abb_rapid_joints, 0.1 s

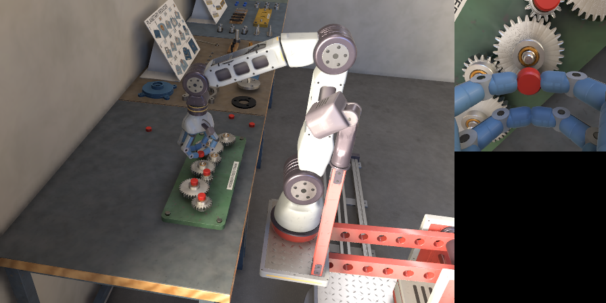R joints -3 -9 123 0 66 -39, 655 16 72, 0 0 -100, 75 67 0, 16, tips 18 -17 130, 18 15 130, -18 6 130, -18 -5 130. Torso joints 185. Base. Camera 403 1109 826, 12 -82 -55, -99 -17 3
MoveAbsJ [-2.7,-8.6,122.6,-0.1,65.9,-39.1], vmax, fine, tool0;
g_MoveTo 16.1;
Set_thumb [18.5,-16.6,130.3];
Set_index [18.4,15.5,130.5];
Set_middle [-18.4,6.2,129.5];
Set_ring [-18.4,-5.4,129.6];
Set_torso [184.7];
Set_base [0.0,0.0,0.0];

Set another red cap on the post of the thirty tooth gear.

MoveAbsJ [-3.2,-8.6,122.9,-0.1,65.7,-39.0], vmax, fine, tool0;
g_MoveTo 1.2;
Set_thumb [18.4,-6.5,125.1];
Set_index [18.4,-0.7,122.0];
Set_middle [-18.4,-6.8,121.4];
Set_ring [-18.4,7.1,122.0];
Set_base [0.0,-0.1,0.0];
